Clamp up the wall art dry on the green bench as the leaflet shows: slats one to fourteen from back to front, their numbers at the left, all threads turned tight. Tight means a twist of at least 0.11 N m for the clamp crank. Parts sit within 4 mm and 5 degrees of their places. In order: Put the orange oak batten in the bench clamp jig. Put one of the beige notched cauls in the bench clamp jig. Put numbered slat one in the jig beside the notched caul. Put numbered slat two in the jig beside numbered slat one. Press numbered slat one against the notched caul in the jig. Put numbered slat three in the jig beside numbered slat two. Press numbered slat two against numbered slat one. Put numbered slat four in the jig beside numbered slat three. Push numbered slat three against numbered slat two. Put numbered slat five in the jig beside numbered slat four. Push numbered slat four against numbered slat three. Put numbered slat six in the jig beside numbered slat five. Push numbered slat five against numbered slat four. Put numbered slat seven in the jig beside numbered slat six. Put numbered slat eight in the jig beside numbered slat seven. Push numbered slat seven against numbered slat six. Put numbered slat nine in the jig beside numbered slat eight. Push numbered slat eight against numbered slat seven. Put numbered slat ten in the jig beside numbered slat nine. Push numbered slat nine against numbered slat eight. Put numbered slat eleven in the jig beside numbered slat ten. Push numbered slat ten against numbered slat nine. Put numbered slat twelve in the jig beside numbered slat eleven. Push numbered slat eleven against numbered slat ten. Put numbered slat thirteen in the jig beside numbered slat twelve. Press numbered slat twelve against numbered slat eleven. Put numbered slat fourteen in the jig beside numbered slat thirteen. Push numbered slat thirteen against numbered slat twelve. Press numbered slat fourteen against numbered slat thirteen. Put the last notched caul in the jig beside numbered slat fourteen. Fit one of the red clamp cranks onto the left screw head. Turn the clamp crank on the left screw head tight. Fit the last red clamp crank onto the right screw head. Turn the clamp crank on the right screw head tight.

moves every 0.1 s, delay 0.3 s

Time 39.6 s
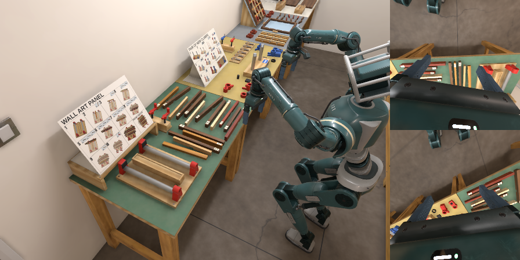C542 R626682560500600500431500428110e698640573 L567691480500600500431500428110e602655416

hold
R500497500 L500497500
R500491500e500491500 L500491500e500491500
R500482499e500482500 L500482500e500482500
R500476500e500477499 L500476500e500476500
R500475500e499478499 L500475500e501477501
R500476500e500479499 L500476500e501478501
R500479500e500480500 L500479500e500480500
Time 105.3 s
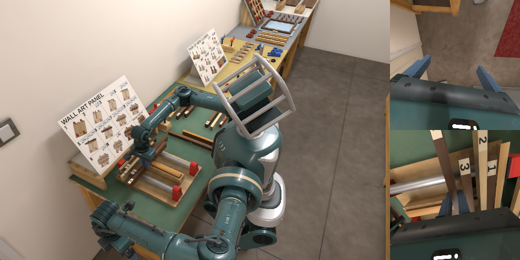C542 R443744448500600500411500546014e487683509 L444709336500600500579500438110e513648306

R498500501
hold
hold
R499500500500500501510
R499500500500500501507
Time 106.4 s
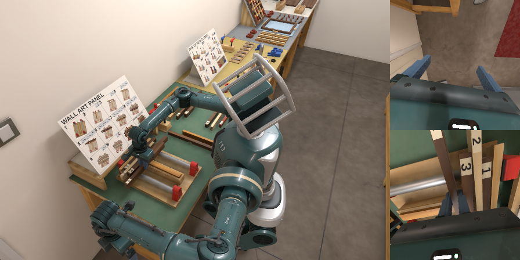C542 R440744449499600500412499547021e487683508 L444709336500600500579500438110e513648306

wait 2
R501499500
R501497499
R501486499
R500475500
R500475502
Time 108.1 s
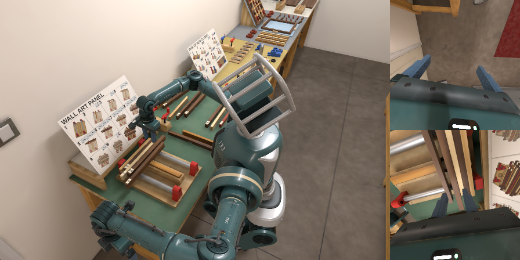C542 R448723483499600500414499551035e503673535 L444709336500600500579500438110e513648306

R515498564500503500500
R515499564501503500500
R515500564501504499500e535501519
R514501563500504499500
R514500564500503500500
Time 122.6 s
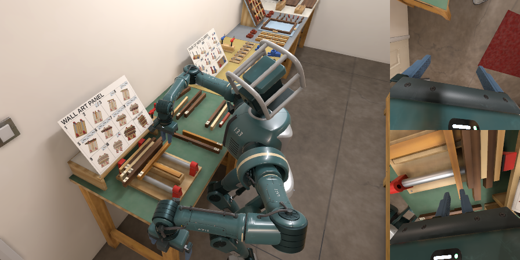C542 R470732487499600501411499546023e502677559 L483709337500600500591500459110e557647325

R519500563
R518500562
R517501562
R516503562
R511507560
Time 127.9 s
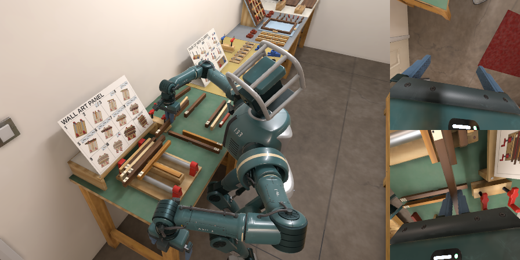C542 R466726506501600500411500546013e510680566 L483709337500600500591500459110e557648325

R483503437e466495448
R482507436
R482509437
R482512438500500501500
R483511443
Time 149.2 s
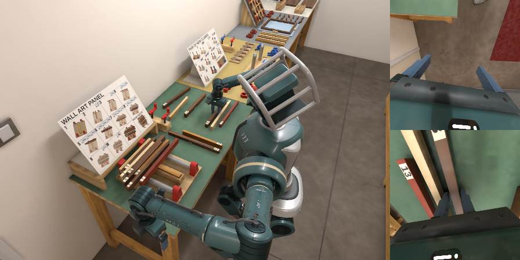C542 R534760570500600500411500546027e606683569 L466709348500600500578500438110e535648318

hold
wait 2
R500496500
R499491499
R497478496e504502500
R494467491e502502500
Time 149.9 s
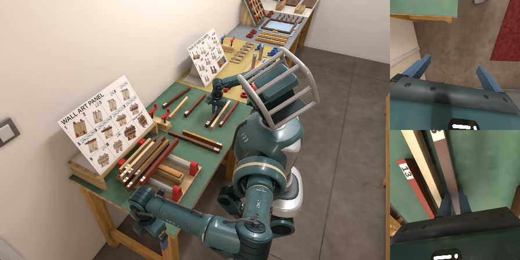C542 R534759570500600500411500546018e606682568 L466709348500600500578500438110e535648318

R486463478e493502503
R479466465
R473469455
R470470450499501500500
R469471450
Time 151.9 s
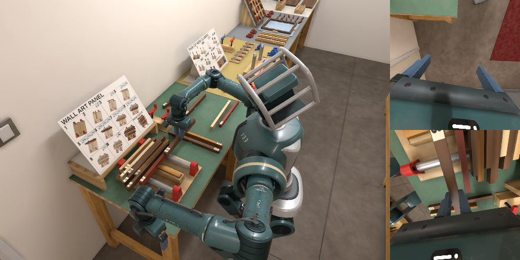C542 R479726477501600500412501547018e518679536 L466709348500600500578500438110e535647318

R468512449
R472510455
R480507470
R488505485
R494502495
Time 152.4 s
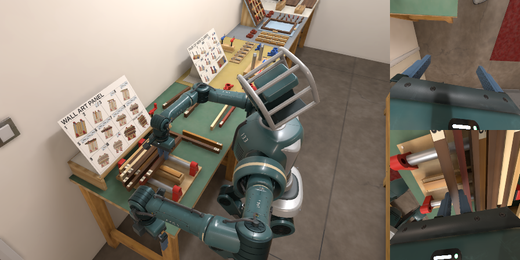C542 R462731448501600500412501547018e506681505 L466709348500600500578500438110e535647318

hold
hold
hold
hold
R500502500
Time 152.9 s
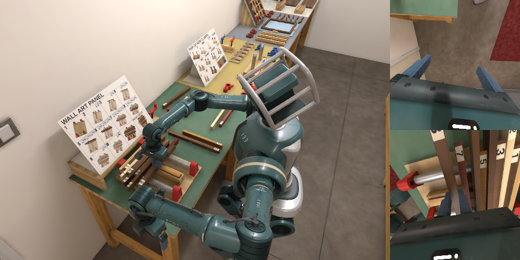C542 R458733441500600499412500547018e506682500 L466709348500600500578500438110e535648318

R501506500501500500500
R502513500501499500500
R502518499
R501520500
R499519500
R496513502
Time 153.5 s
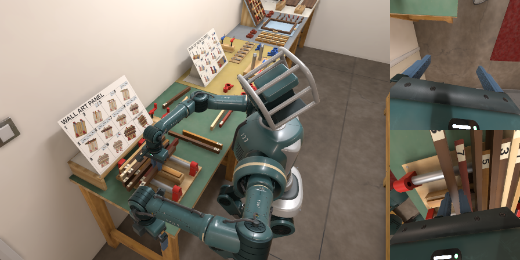C542 R459738441500600500411500546018e506684500 L466709348500600500578500438110e535648318

R493507504
R492502504
R494501503
R497501502
hold
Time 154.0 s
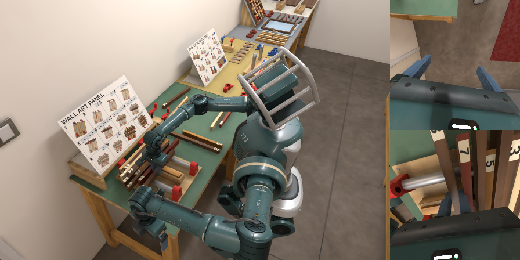C542 R456744442500600500411500546018e506687499 L466709348500600500578500438110e535648318

hold
R499501501500500501510
R499501501500500501507
hold
hold
hold
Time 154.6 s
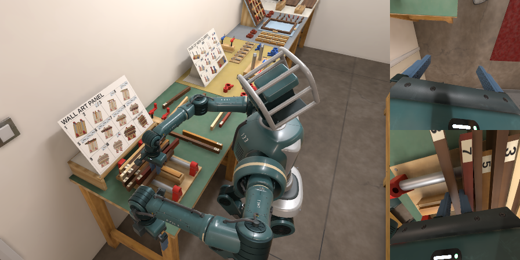C542 R456744443500600500411499546025e506687499 L466709348500600500578500438110e535648318

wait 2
R501499499
R501496499
R501485499
R500475500
R501475502500501500500
R503481507500504499500
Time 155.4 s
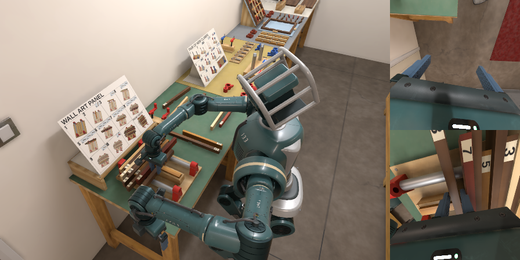C542 R456742443499600500411499546025e506686499 L466709348500600500578500438110e535648318

R512485519500512499500
R522488533500521500508
R530494545500529500500
R535500552500533500500
R538503555500536500500
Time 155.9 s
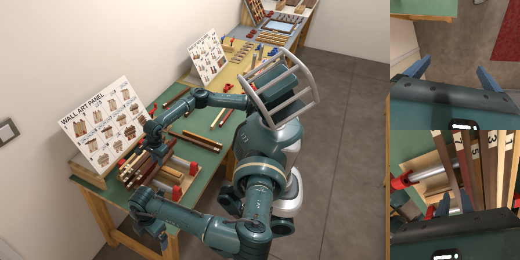C542 R461731450499600500421499561025e507680510 L466709348500600500578500438110e535648318

R539503556500536499500
R540503557500537499500
R539503555500536499500
R539502555500536499500
R538501556500536499500
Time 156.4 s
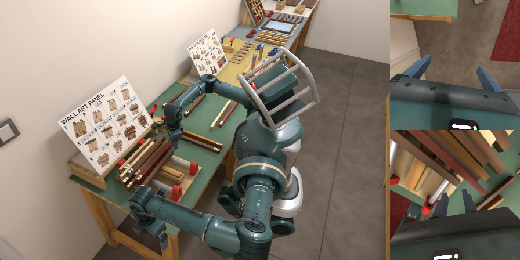C542 R480732479499600500472499596033e522681542 L466709348500600500578500438110e535648318

R539500557500536499500
R539500556500536499500
R539501556500536499500e567498529
R539501556500536499500
R538500556500536500500
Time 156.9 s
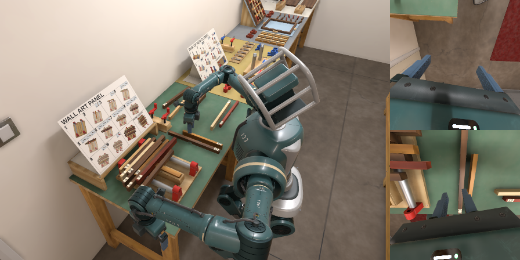C542 R500732509499600500537500593033e551682565 L466709348500600500578500438110e535648318

R538500556500536500500
R539501557500536499500
R538504556500536499500
R537508555501536499500
R537512554501535499500
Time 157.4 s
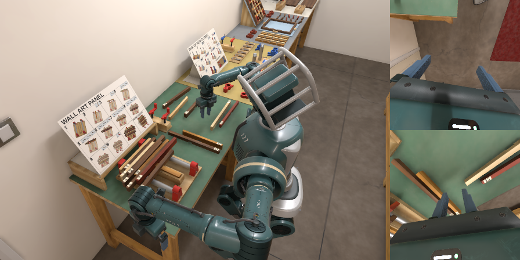C542 R520732539499600500586501550033e588683572 L466709348500600500578500438110e535648318

R537516554500536500500
R537517553500535500500e540501485
R534516550501532500500e530502487
R530514544501529500500e522501490
R522510531501521500500e513500493
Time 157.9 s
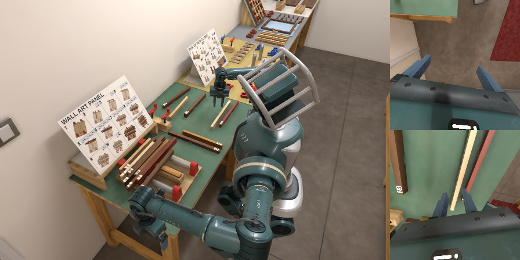C542 R540739568500600500599500486033e615683565 L466709348500600500578500438110e535648318

R511506516501511500500
R504502507
R501500502
R500500500500500500500
hold
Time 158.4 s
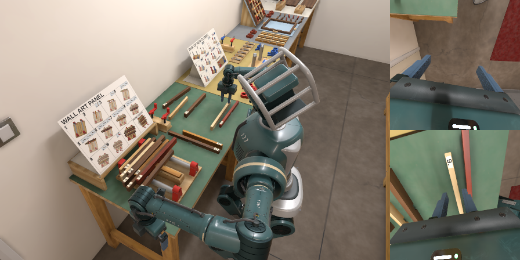C542 R549744582499600500589501455033e622683561 L466709348500600500578500438110e535648318

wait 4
R499500499
hold
hold
hold
R497504494
R494510487
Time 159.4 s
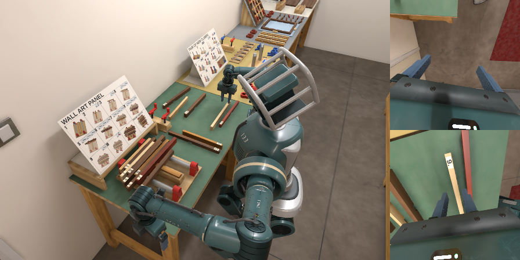C542 R549744582499600501589501455033e622683562 L466709348500600500578500438110e535648318

R491520479500500499500
R489528475
R492530482
R497526493499500500500
R500516499
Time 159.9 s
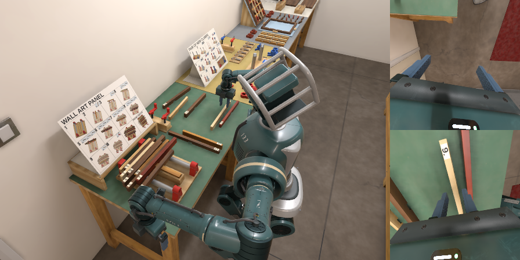C542 R546751574500600501589500455033e619683563 L466709348500600500578500438110e535648318

R500508500
hold
hold
R500500500500500500467
hold
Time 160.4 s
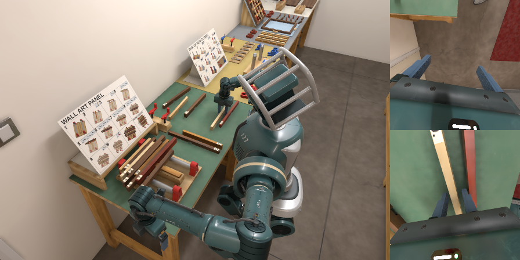C542 R545759572500600500589499455033e616683565 L466709348500600500578500438110e535648318

hold
hold
hold
hold
hold
hold
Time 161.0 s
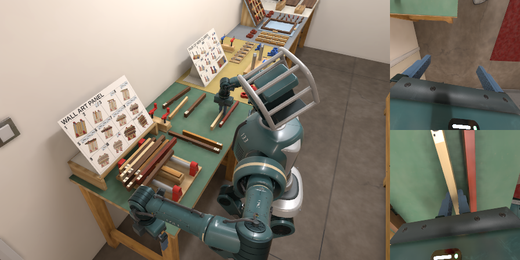C542 R545759572500600500589500455014e616683565 L466709348500600500578500438110e535648318

R500496500
R500490500
R499476499500498500500
R498461497500494500500e507502497
R495449494500485501500e505505498
R492444489500476500500e498505502
R488450480500469500500
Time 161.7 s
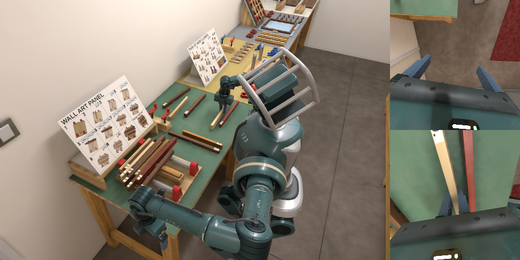C542 R545752572501600500590499457014e618683564 L466709348500600500578500438110e535648318

R482460471500466500500
R474476460500465500500
R468490452500465500500
R465498447500464499500
R465500445499465500500
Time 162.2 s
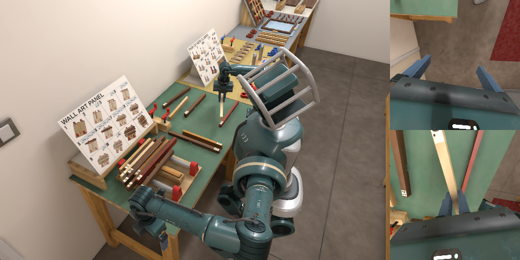C542 R538727561499600501600501506014e611684567 L466709348500600500578500438110e535647318

R465500445499466500500
R465500445499465500500
R465500445499465500500e432495495
R464500445499465501500e432493489
R465499446500466501500e433493482
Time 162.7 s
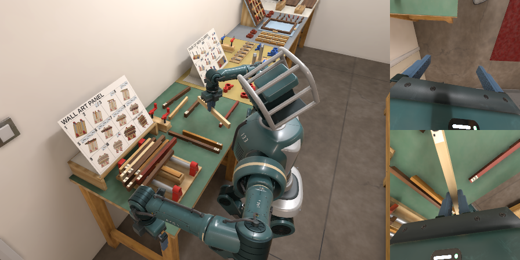C542 R520726533500600501575499566014e579682572 L466709348500600500578500438110e535647318

R465500446500466500500
R465500445500466500500
R465500445499466500500
R464500445499465501500
R464500446499465501500
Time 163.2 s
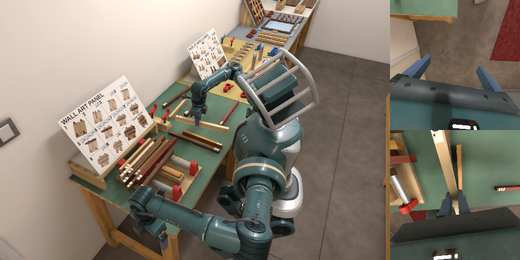C542 R502726503501600501520499598014e543680561 L466709348500600500578500438110e535648318

R464500445499465501500
R464500446500465500500
R464501447500466501500
R465504448499466501500
R470511455499468501500
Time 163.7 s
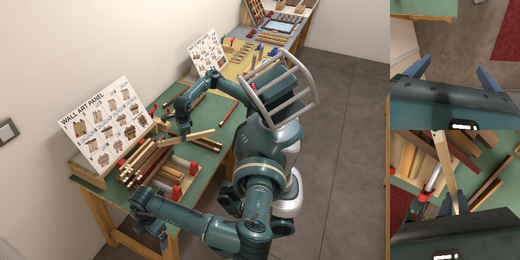C542 R483726474501600500456500590014e518680536 L466709348500600500578500438110e535648318

R474518463500471501500
R483517478500481501500
R491512490500490501500
R496505499500496501500
R498501501500499500500
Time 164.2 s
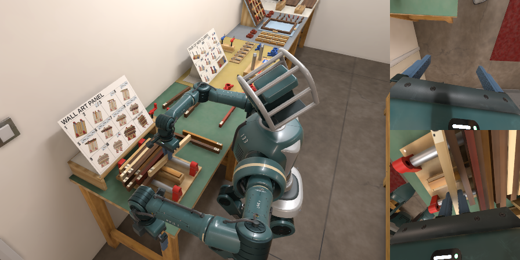C542 R468732449500600501414500551014e508682512 L466709348500600500578500438110e535648318

hold
R500500500
hold
hold
hold
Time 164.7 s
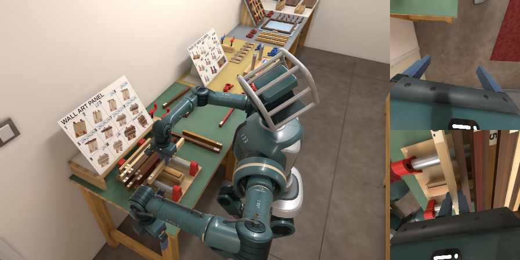C542 R467734448500600500411500547014e507683511 L466709348500600500578500438110e535648318

R500502501
R501505501
R502512501
R502518500499500500500
R500520500
R499517501
R496512502
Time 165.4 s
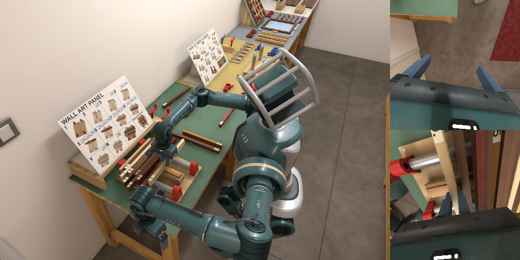C542 R468738448500600500412500547014e508686512 L466709348500600500578500438110e535648318

R492506504
R492502504
R495500503
hold
R498500501
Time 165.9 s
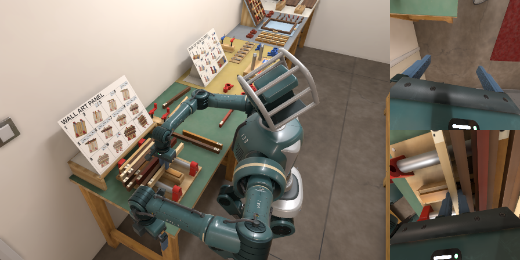C542 R465744449500600500412500547014e508688512 L466709348500600500578500438110e535648318

hold
hold
R500501500500500500510
R500501500500500500507
hold
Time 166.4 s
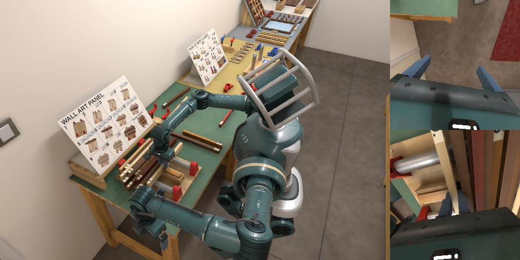C542 R464744450500600500412500547014e508688512 L466709348500600500578500438110e535648318

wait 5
R501500500
hold
hold
hold
R501499499
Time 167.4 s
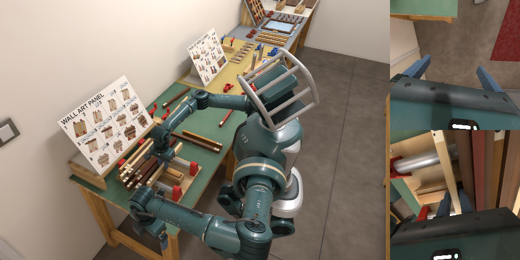C542 R465744450500600500412500547021e508688512 L466709348500600500578500438110e535648318

R501496499
R501485499
R501475500
R501475502500499500500
R504481506500496500500
R515486516500487500500
R528488526500478500507
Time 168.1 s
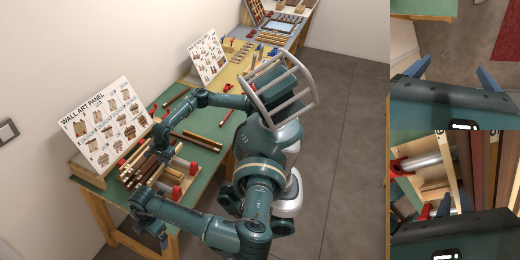C542 R465737450500600500411500547021e508684512 L466709348500600500578500438110e535648318

R539494536500470500500
R544499541500466499500
R547502543500464499500
R548502543500464499500
R548503544500463499500e539501548
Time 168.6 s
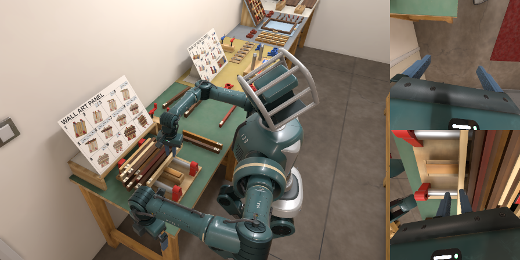C542 R478731462499600500401499512021e515683532 L466709348500600500578500438110e535648318

R547503544500463499500e543500544
R547505543501463499500
R544510540501464499500
R535520532500466499500
R524529522500470499500
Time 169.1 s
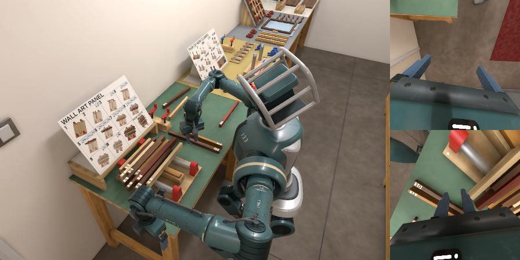C542 R503732486499600499415499448028e537684556 L466709348500600500578500438110e535648318

R513526512500478499500
R506516505500488500500
R502508501501495500500
hold
hold
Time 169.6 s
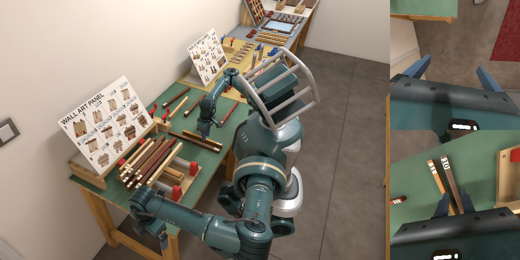C542 R516743498500600499452499412028e552689565 L466709348500600500578500438110e535648318

hold
hold
R494504504
R486510509
R478519514
R475526516
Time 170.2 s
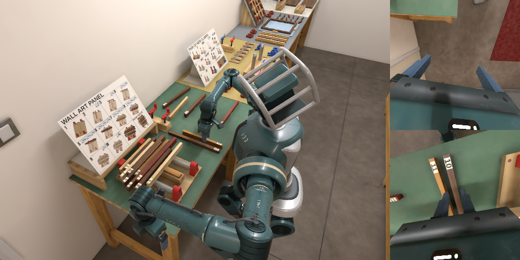C542 R516744498500600500454500411028e552690565 L466709348500600500578500438110e535647318

R483529511
R493526504
R499517501
R500508500
hold
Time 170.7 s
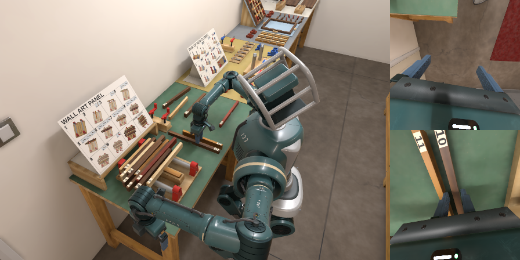C542 R507756504500600500454500411028e551694564 L466709348500600500578500438110e535647318

R500501500
R500500500499500500472
hold
R500500500
hold
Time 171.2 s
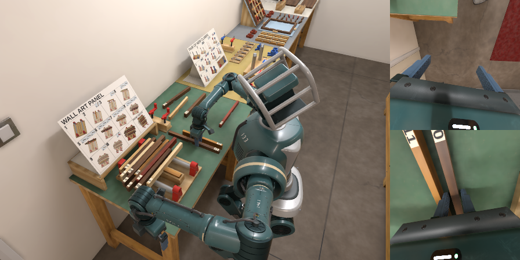C542 R506759504500600500454500411028e552695564 L466709348500600500578500438110e535647318

hold
hold
R500496500
R500490499500501500500
R498477498500503500500e497487501
R497464495500505500500
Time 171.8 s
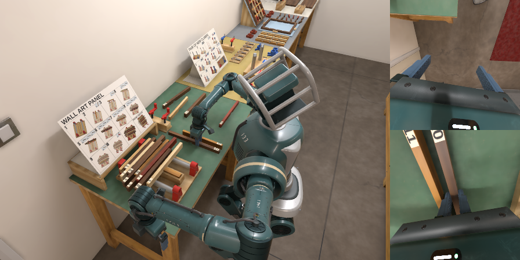C542 R506759504500600499454499411017e552695564 L466709348500600500578500438110e535648318

R493453488501512500500
R488447481501521500500
R483450473500527500500
R480458467500529500500
R475473459500530500500
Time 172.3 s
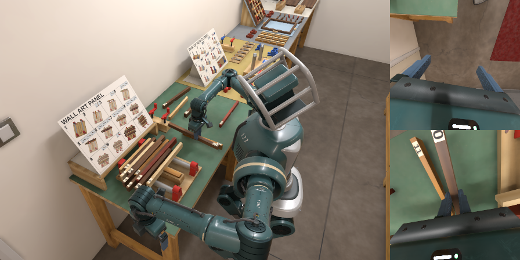C542 R503739500500600500438500422017e546687562 L466709348500600500578500438110e535648318

R470487452500530500500
R467496447500530500500e456491454
R467499445500530501500
R466501445500531501500
R466501445500531501500
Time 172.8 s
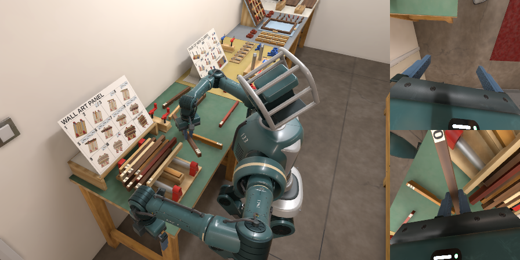C542 R490726477501600500406501466017e523680543 L466709348500600500578500438110e535648318

R466503445500530501500
R467507447500530502500
R470514453500528502500
R475519461500524501500
R482516474499517501500
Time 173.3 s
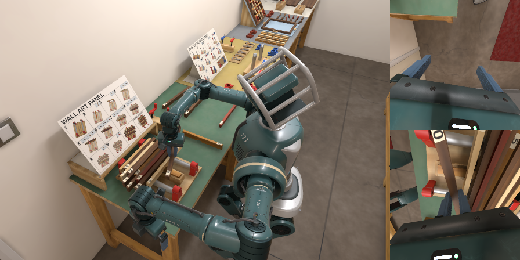C542 R473727447501600501402501522017e508679513 L466709348500600500578500438110e535647318

R490510486499510501500
hold
R498502499
R499500500
hold
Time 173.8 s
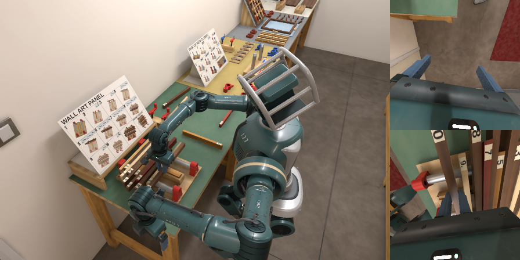C542 R465733435500600500412500547017e506681498 L466709348500600500578500438110e535647318

hold
R500502501
R500505501
R500512500
R500518500501499500500
R500520500
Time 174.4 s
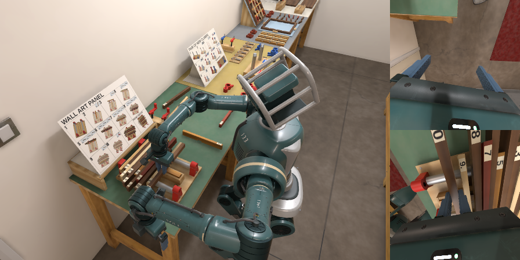C542 R465735435500600500412500547017e506682498 L466709348500600500578500438110e535648318

R499518500
R496512502
R493506504
R493502504
R495501503
